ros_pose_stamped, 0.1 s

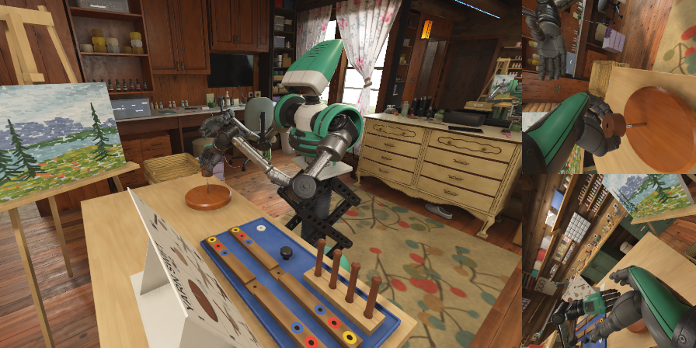R 483 -135 288, 2 100 -3, 98 -3 -21, 96, tips 15 -12 123, 21 106 124, 4 106 125, -13 107 122, -28 104 102. L 553 21 139, 51 -7 -86, 16 99 1, 41, tips 15 -20 124, 21 -76 126, 4 -76 125, -12 -70 122, -27 -72 109. Base. Camera 707 1015 536, -34 -86 -39, -93 37 1
right_pose: {position: {x: 0.4825, y: -0.1353, z: 0.2877}, orientation: {x: -0.564, y: -0.445, z: -0.444, w: 0.536}}
right_gripper: {position: 0.0960}
right_thumb: {thumb_x: 0.0149, thumb_y: -0.0120, thumb_z: 0.1231}
right_index: {index_x: 0.0211, index_y: 0.1056, index_z: 0.1242}
right_middle: {middle_x: 0.0039, middle_y: 0.1063, middle_z: 0.1253}
right_ring: {ring_x: -0.0126, ring_y: 0.1067, ring_z: 0.1216}
right_little: {little_x: -0.0281, little_y: 0.1044, little_z: 0.1022}
left_pose: {position: {x: 0.5532, y: 0.0206, z: 0.1388}, orientation: {x: 0.081, y: 0.961, z: -0.015, w: 0.265}}
left_gripper: {position: 0.0412}
left_thumb: {thumb_x: 0.0153, thumb_y: -0.0197, thumb_z: 0.1244}
left_index: {index_x: 0.0209, index_y: -0.0763, index_z: 0.1256}
left_middle: {middle_x: 0.0040, middle_y: -0.0755, middle_z: 0.1251}
left_ring: {ring_x: -0.0124, ring_y: -0.0701, ring_z: 0.1216}
left_little: {little_x: -0.0274, little_y: -0.0723, little_z: 0.1091}
base: {forward: 0.0000, left: 0.0000, turn_left: 0.000}

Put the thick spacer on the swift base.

right_pose: {position: {x: 0.4824, y: -0.1353, z: 0.2877}, orientation: {x: -0.564, y: -0.445, z: -0.444, w: 0.536}}
left_pose: {position: {x: 0.5534, y: 0.0211, z: 0.1371}, orientation: {x: 0.080, y: 0.961, z: -0.017, w: 0.263}}
left_gripper: {position: 0.0261}
left_thumb: {thumb_x: 0.0170, thumb_y: -0.0358, thumb_z: 0.1214}
left_index: {index_x: 0.0202, index_y: -0.0643, index_z: 0.1236}
left_middle: {middle_x: 0.0046, middle_y: -0.0709, middle_z: 0.1235}
left_ring: {ring_x: -0.0124, ring_y: -0.0707, ring_z: 0.1217}
left_little: {little_x: -0.0274, little_y: -0.0722, little_z: 0.1091}
base: {forward: 0.0000, left: -0.0001, turn_left: 0.000}
